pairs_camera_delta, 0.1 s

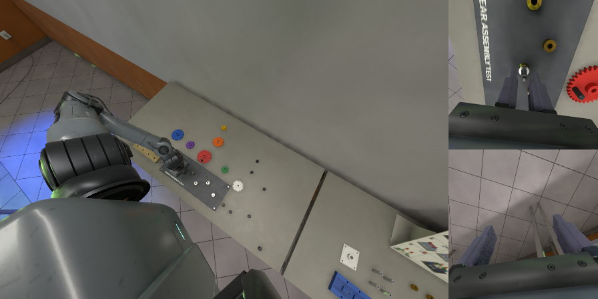R 145 762 598, 0 36 93, -59 -76 29, 94. L -237 127 883, 0 36 93, 63 -72 28, 22. Base. Head 54 69. Camera 928, 0 -36 -93

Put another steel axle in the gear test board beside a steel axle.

R: position x=+0 y=+0 z=+0 | L: position x=-17 y=-19 z=-21 | base forward=+0 left=+0 turn_left=+0.0 | head pan=-0.2 tilt=+0.0
